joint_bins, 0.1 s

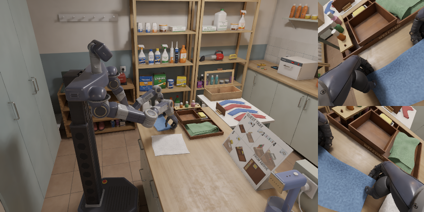R joints -14 70 -80 46 62 -65 48, 516 164 26, -37 4 -93, 90 28 -34, 26, tips 15 26 124, 21 67 125, 4 67 125, -13 67 121, -28 70 109. L joints 23 27 6 87 9 -100 -10, 470 352 27, -30 -21 -93, -92 -19 34, 26, tips 15 -26 124, 21 -67 125, 4 -67 125, -13 -67 121, -28 -69 109. Torso joints 621. Base. Camera 376 -1276 927, 4 89 -45, 100 -4 1

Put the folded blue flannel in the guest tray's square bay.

126 129 130 123 129 128 125 66 128 128 128 128 128 128 128 128 128 128 128 128 128 128 128 127 128 129 139 129 128 130 103 128 131 128 128 125 128 128 125 128 128 125 128 128 125 128 128 128 128 128
